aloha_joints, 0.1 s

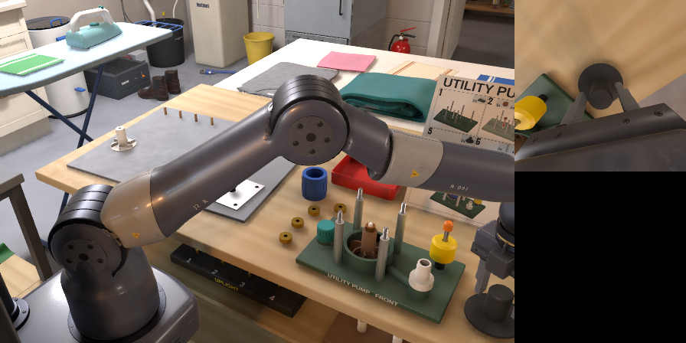R joints 59 65 38 0 76 -34, 393 -547 48, 0 0 -100, -41 -91 0, 56. Torso joints 487. Base. Camera -275 -528 651, 70 47 -53, 54 -84 -4
[1.024, 1.142, 0.666, -0.001, 1.331, -0.599, 0.51, 0.487, 0.000, 0.000, 0.000]

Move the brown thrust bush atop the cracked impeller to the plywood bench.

[1.021, 1.104, 0.647, -0.001, 1.390, -0.605, 0.51, 0.487, 0.000, 0.000, 0.000]
